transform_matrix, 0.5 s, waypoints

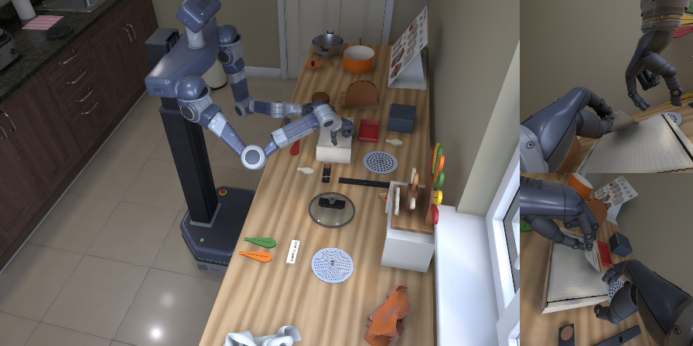R 621 -50 132, 4 7 -100, 51 86 8, 48, tips 15 15 124, 24 79 126, 7 79 125, -10 41 66, -21 39 60. L 573 50 151, 79 3 -61, -60 -18 -78, 0, tips 15 -42 123, 24 -52 125, 6 -55 123, -10 -43 56, -22 -42 51. Base. Camera 732 -1437 1279, -24 68 -69, 96 25 -8
right matrix: -0.860 0.509 0.037 0.621 0.511 0.857 0.069 -0.050 0.004 0.078 -0.997 0.132; gripper: 0.048; thumb: 0.015 0.015 0.124; index: 0.024 0.079 0.126; middle: 0.007 0.079 0.125; ring: -0.010 0.041 0.066; little: -0.021 0.039 0.060
left matrix: 0.137 -0.598 0.790 0.573 -0.983 -0.180 0.035 0.050 0.121 -0.781 -0.612 0.151; gripper: 0.000; thumb: 0.015 -0.042 0.123; index: 0.024 -0.052 0.125; middle: 0.006 -0.055 0.123; ring: -0.010 -0.043 0.056; little: -0.022 -0.042 0.051
base: 0.000 0.000 0.000

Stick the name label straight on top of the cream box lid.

right matrix: -0.908 0.418 0.003 0.622 0.418 0.908 0.015 0.042 0.003 0.015 -1.000 0.112; index: 0.024 0.079 0.125; little: -0.021 0.039 0.059
left matrix: 0.140 -0.623 0.770 0.556 -0.984 -0.177 0.036 0.050 0.114 -0.762 -0.637 0.115; thumb: 0.017 -0.052 0.119; index: 0.022 -0.043 0.121; middle: 0.005 -0.048 0.119; ring: -0.011 -0.043 0.056
